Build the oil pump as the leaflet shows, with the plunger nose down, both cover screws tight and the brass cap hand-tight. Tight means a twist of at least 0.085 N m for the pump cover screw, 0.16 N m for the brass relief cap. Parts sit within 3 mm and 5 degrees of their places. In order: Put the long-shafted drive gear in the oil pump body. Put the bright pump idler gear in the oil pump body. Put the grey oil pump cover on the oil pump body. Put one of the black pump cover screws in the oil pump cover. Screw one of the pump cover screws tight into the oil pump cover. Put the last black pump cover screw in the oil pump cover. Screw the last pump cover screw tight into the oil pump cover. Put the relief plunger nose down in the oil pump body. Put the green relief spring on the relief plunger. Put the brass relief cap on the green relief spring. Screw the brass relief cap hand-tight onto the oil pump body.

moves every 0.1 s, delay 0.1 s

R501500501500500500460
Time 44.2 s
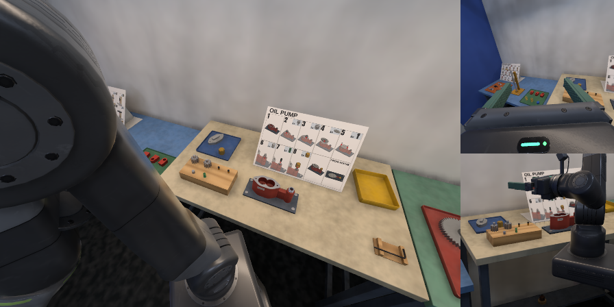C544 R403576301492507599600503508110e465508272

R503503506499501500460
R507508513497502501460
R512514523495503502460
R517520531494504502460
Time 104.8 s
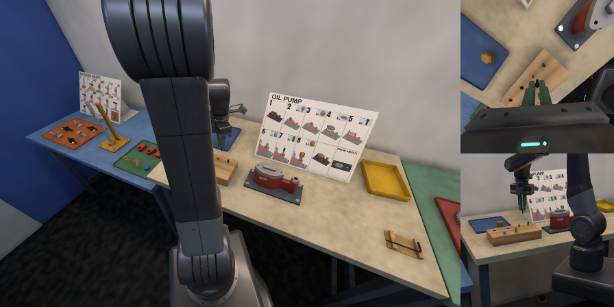C544 R489618383500600500541500409009e479509308

R547495476500477500500
R548498475500476500500
R547499476500477499500
R545501478499478499500
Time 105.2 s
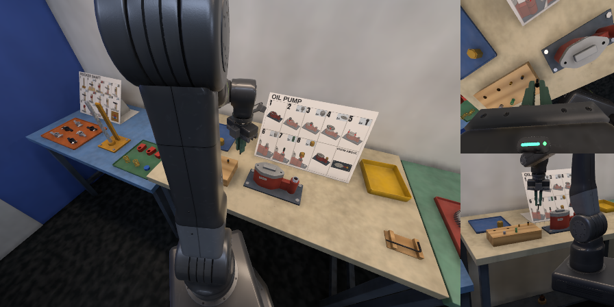C544 R508616374499600501570501428009e483507300

R538504481499481499500
R529507486500485499500
R516510491500491499500
R506511496
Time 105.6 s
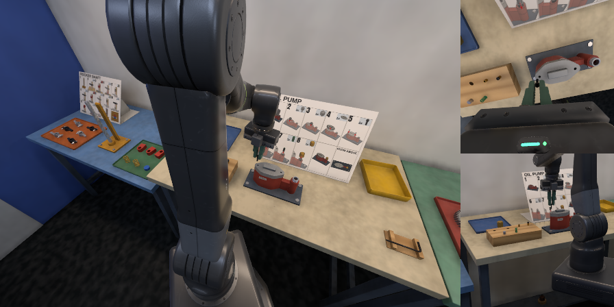C544 R523618367499600500585501448009e486507299

R501507499
hold
hold
hold
hold
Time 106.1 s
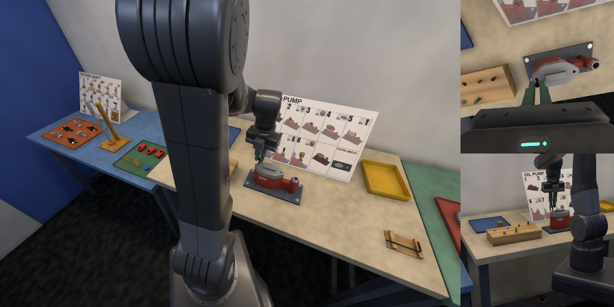C544 R524620366500600500586500449009e487508301

hold
R499499500
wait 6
R499501500
R499503499
R499504499
R499504499
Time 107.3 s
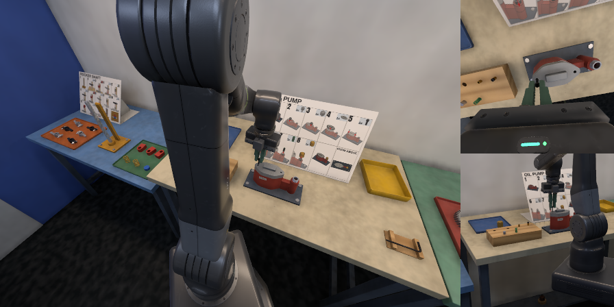C544 R524621366500600500586500449009e487508301

R499503499
R500503499
R500503500
R499504500
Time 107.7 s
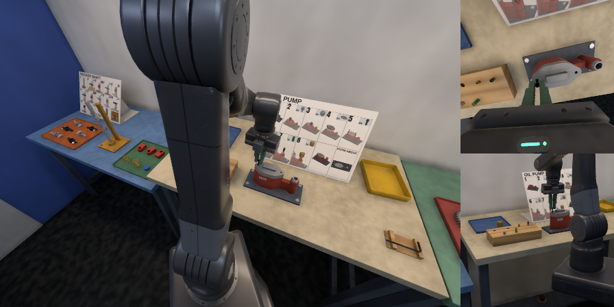C544 R524623366500600500586500449009e487508302

R499504499
R500504499
R500504500
R499505500
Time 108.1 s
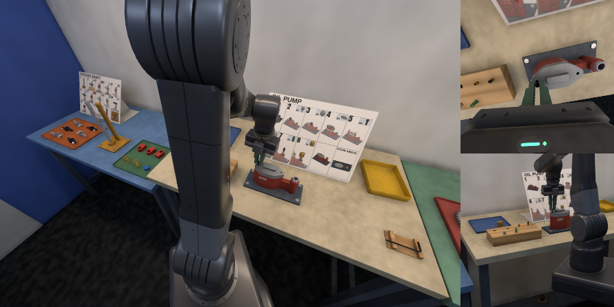C544 R524624366500600500586500449009e488508303

R499505500
R500504499
R500503499
hold
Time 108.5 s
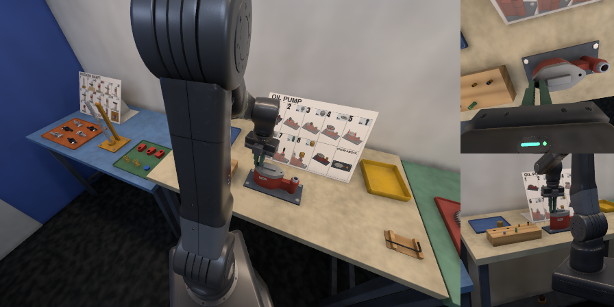C544 R524627366500600500586500449009e488508305

hold
R500500500500523500500
R500500500500546500500
R500500500500555500500
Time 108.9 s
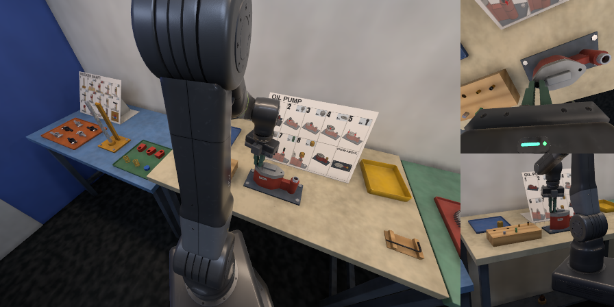C544 R524627366500600500572500431009e488508305

R500500499500555500500
R500500499500556500500
R500500499500556500500
R500500499500556499500
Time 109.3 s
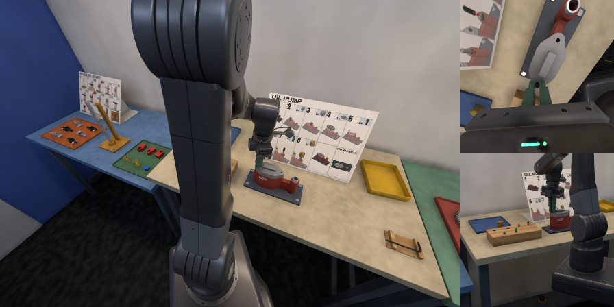C544 R524627366500600500498500400009e488508305

R500500499500556500500
R500500499500556500500
R500500499500555500500
R500500499500555500500
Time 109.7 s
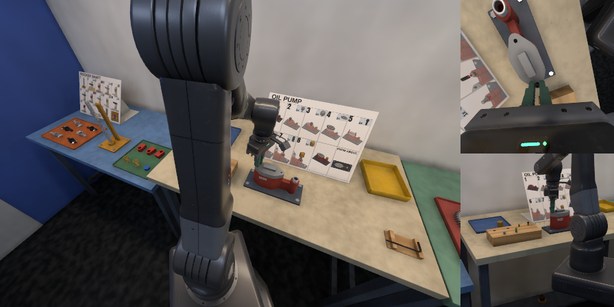C544 R524627366500600501425500434009e488508304

R500500499500556500500
R500500499499556500500
R500500499499556500500
R500500499500556500500
